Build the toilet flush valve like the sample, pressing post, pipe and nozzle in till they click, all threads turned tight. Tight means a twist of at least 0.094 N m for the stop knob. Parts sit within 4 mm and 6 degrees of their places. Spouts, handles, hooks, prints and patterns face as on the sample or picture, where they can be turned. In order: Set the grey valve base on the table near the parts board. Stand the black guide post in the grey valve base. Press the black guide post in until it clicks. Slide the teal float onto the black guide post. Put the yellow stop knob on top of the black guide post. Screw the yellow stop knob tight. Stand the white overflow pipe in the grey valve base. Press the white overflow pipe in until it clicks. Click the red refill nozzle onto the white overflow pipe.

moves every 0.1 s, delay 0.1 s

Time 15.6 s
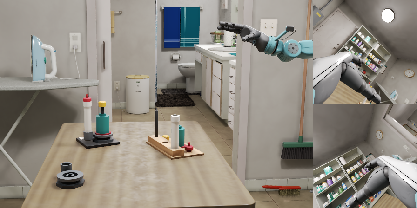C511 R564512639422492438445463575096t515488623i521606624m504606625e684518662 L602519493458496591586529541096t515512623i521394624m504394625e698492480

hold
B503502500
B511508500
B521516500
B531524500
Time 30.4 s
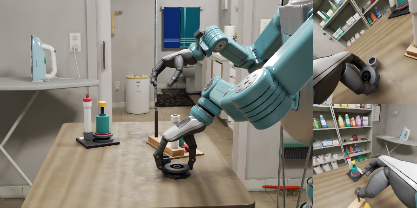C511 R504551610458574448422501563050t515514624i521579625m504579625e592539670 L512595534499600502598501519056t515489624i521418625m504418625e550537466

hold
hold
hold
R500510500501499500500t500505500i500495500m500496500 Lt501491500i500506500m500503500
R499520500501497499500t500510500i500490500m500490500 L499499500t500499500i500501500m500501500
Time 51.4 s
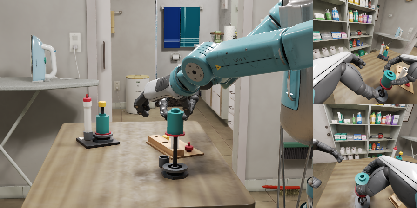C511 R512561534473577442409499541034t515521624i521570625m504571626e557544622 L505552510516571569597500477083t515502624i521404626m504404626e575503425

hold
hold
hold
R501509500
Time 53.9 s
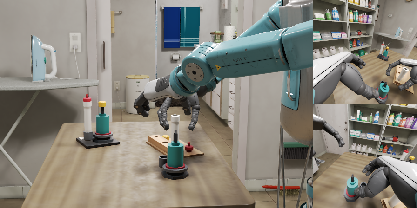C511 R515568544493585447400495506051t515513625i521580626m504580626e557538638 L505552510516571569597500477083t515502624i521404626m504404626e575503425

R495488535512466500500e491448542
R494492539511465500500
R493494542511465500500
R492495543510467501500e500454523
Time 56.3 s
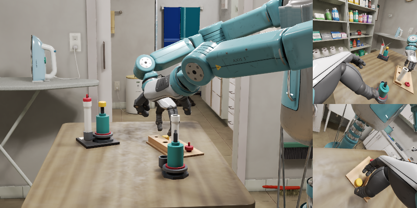C511 R508590611500600500559500419050t515514625i521579626m504579626e551517653 L505552510516571569597500477083t515502624i521404626m504404626e575503425

R500512500t500505500i500494500m500494500
R500508500t500505500i500494500m500494500
Rt500504500i500494500m500494500
Rt500505500i500494500m500494500
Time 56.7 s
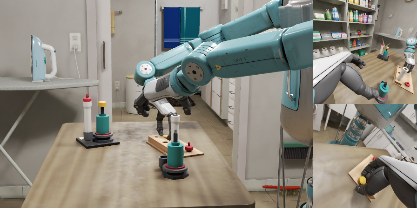C511 R508596611500600500559500419034t515522625i521571626m504570626e551520651 L505552510516571569597500477083t515502624i521404626m504404626e575503425

Rt500505500i500494500m500494500
Rt500506500i500494500m500494500
Rt500506499i500493499m500493499
Rt500506499i500493499m500493499
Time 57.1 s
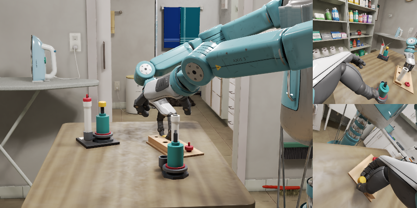C511 R508596611500600500559500419021t515527625i521563626m504563626e550520651 L505552510516571569597500477083t515502624i521404626m504404626e575503425

Rt500503499i500497499m500498499
Rt501510497i500495498m501498498
R500498500t501516495i500492497m501497498
R500492500t501518495i500490497m500495498
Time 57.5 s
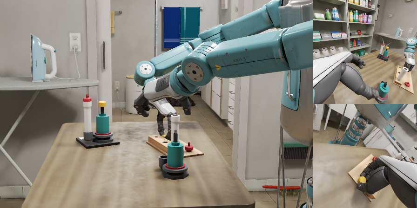C511 R508596611500600500559500419018t515528624i521562625m504561625e550520651 L505552510516571569597500477083t515502624i521404626m504404626e575503425

R500486500t501516496m500495498
R500483500
R500484500i499489496e500490506
R500490500e499492504
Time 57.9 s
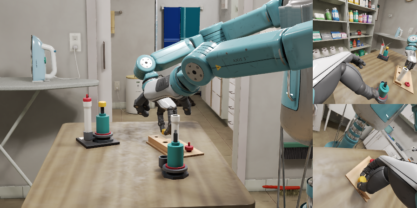C511 R508591611499600500559501419017t515530624i522562626m504561625e551518653 L505552510516571569597500477083t515502624i521404626m504404626e575503425

hold
hold
hold
R499491499 L503507502502496500500t500497500i500502500m500502500
R498482496 L506514504503492500500t500495500i500507500m500508500
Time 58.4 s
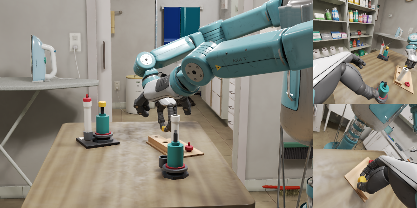C511 R508588611500600500559500419017t515529624i522561625m504561625e551516654 L505552510516571569597500477083t515502624i521404626m504404626e575504425

R496481491 L508517506504490501500t500495500i500509500m500510500
R495486487 L508517507505490501500t500495500i500504500m500505500
R493488484 L509517507505490500500t500495500i500504500m500503500
R493487484499500499500 L509516507505490500500t500499500i501500500m500501500
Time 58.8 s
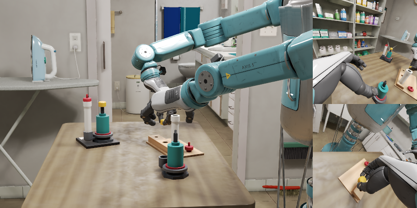C511 R506581607500600500559501419017t515529624i522561625m504561625e549513654 L507559512506567574600502490069t516497624i521412626m504413626e577506425

R492488481 L509518508505488501500t500494500i500504500m500503499
R491491476t503516495 L510521508506486501500t500499500i500501500m500501500e524539509
R490493472 L511524508507485501500t500492500i500504500m500502500e527541512
R490493468 L512526511507484502500t499500500i500499500m500499500e533548520
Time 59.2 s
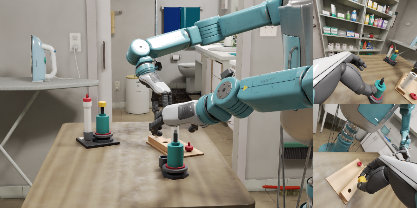C511 R503577600501600500559499419017t515529624i522561625m504561625e545512647 L511565516495562579600502505063t516492624i521414626m504415625e585519427

R490491461 L513530515508481502500i500499500e547561535
R492488453 L512531515509479501500t500503500m500499500
R496487450 L508525513507483500500
R499487450e490493466 L502515510504489500500
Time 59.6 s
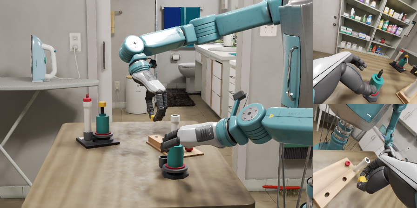C511 R499572582501600500559499419017t516530624i522562625m504561625e540510634 L515578522470550581594502534062t515491624i521414626m504414625e603542440

R503488450e492492468 L499506506502495500500
R508488450e494495470
R514488451e496495475
R517488452500500499500
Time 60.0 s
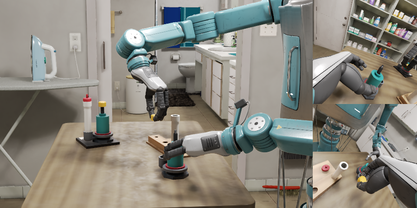C511 R499568563501600500559499419017t516530624i522562625m504561625e537508620 L515582524462547580590500543063t515492625i521414626m504414625e610550449

R521488454
R522490457
R520497465
R515504474
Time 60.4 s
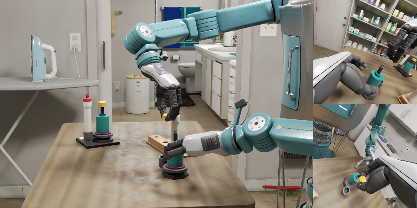C511 R508562540502600500559499419017t516530624i522562625m504561625e536506610 L516582524462547580590500543063t515492625i521414626m504414625e609550449

R508509487
R503508496
R500505500
hold
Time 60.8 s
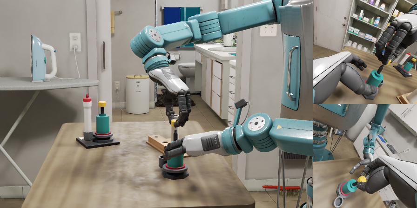C511 R512565533502600500559499419017t516530624i522562625m504561625e537508606 L516582524462547580590500543063t515492625i521414626m504414625e609550449

hold
hold
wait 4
Rt501517495i499488496 L498503505t500496500i500503500m500504500
L495506510500499501500t500495500i500504500m500505500
